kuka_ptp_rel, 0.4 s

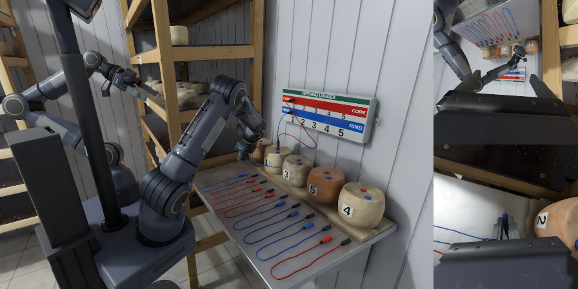R joints -10 44 -8 81 19 48 83, 576 -72 950, 12 48 -87, 99 -4 12, 12. L joints -31 -39 9 113 4 64 -17, 230 104 1292, 52 -63 -58, 77 64 0, 110. Torso joints 519. Base. Camera -213 -681 1404, 67 65 -36, 68 -73 -5

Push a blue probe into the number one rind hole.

R: PTP_REL {A1 -18.04, A2 -10.19, A3 -12.71, A4 8.86, A5 -22.69, A6 -8.41, A7 2.54}
R: GRIP(0.0)
L: PTP_REL {A1 0.00, A2 0.10, A3 -0.04, A4 -0.03, A5 -0.01, A6 -0.05, A7 -0.03}
